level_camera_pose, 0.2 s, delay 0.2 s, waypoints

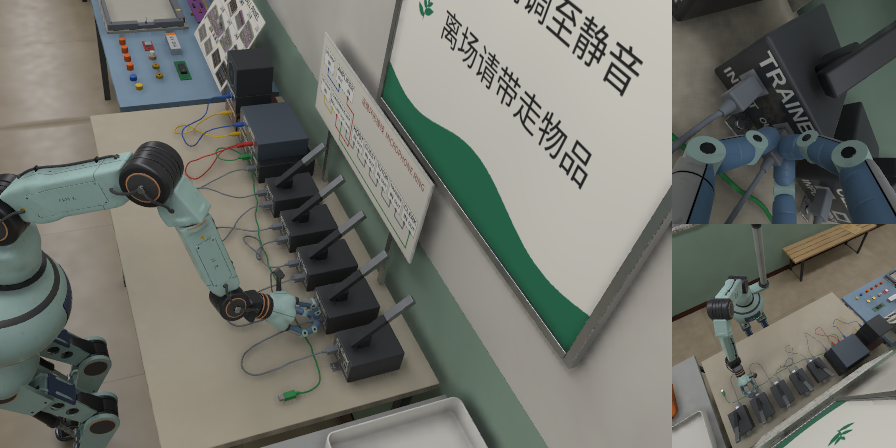R 119 1310 1043, 82 50 29, 53 -45 -72, 5, tips 0 -13 146, 2 2 141, -14 8 145. Base. Camera 1358, 9 69 72, 99 -13 0
R530827511582550529553455428005t500500500i500500500m500500500 B500500500

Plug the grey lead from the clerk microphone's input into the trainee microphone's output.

R533828512582550529553454428017t499526483i482489484m530483477
